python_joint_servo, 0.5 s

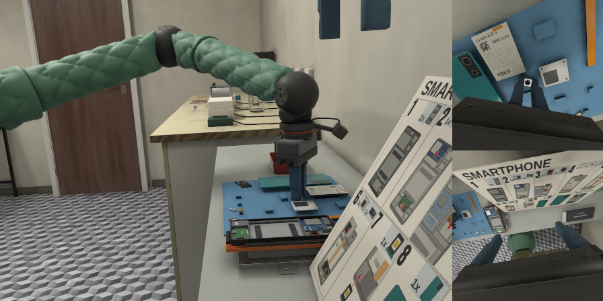R joints 126 48 -106 94 -66 100 -135, 772 -298 1176, 0 0 -100, 0 -100 0, 110. L joints 109 34 -114 98 104 -75 25, 809 120 869, 0 0 -100, -56 -83 0, 15. Torso joints 516. Camera 643 -675 1147, 2 98 -22, 100 -4 -6
right.servo_j([2.205, 0.835, -1.841, 1.641, -1.147, 1.746, -2.354])
right.gripper.move(0.110)
left.servo_j([1.908, 0.592, -1.997, 1.710, 1.816, -1.305, 0.432])
left.gripper.move(0.015)
torso.move(0.516)

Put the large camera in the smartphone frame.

left.servo_j([1.948, 0.493, -1.961, 1.668, 1.883, -1.342, 0.566])
left.gripper.move(0.012)
